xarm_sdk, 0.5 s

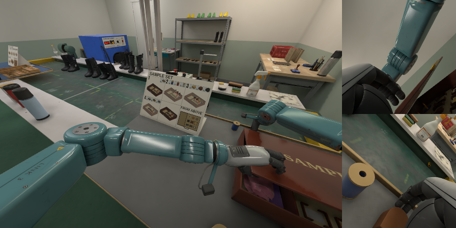R 601 -451 25, -10 -2 -100, 80 -59 -7, 63, tips 15 7 124, 22 86 125, 4 86 125. L 320 -268 166, -6 -73 -68, 6 68 -73, 37, tips 15 -21 124, 21 -73 125, 4 -73 125. Base. Head 0 37. Camera 161 0 489, 80 0 -60, 0 -100 0
right.set_servo_cartesian([601.4, -451.1, 25.0, -176.0, 4.1, 53.8])
right.set_gripper_position(561)
right.move_thumb(14.7, 7.4, 124.4)
right.move_index(21.5, 85.6, 125.5)
right.move_middle(3.7, 86.1, 125.3)
left.set_servo_cartesian([319.9, -268.5, 165.8, -132.7, 0.1, 175.0])
left.set_gripper_position(324)
left.move_thumb(14.8, -21.0, 124.1)
left.move_index(20.9, -72.6, 125.2)
left.move_middle(4.4, -72.6, 125.1)
base.move(0.0, 0.0, 0.0)
head.move(0.1, 37.2)

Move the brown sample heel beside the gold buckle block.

right.set_servo_cartesian([601.9, -451.0, 23.9, -176.1, 4.1, 53.8])
right.set_gripper_position(494)
right.move_thumb(14.7, 11.6, 124.4)
right.move_index(21.5, 81.5, 125.5)
right.move_middle(4.8, 83.2, 125.3)
left.set_servo_cartesian([319.9, -268.5, 166.0, -132.9, 0.1, 175.0])
left.set_gripper_position(308)
left.move_thumb(15.9, -23.3, 124.2)
left.move_index(20.9, -72.7, 125.2)
left.move_middle(3.9, -73.1, 125.4)
base.move(0.0, -0.1, 0.0)
head.move(0.2, 37.1)
